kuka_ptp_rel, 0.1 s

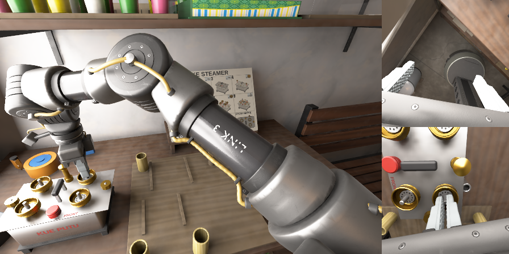R joints 117 -12 -126 57 -68 45 -103, 609 -5 156, 0 0 -100, 99 -14 0, 7. L joints -9 135 30 126 -72 44 155, 360 396 281, 0 0 -100, 10 -99 0, 110. Torso joints 603. Base. Head -34 32. Camera 124 -50 542, 70 -48 -52, -56 -83 0

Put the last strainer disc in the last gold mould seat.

R: PTP_REL {A1 0.06, A2 0.01, A3 0.04, A4 0.05, A5 0.00, A6 -0.09, A7 0.06}
R: GRIP(18.5)
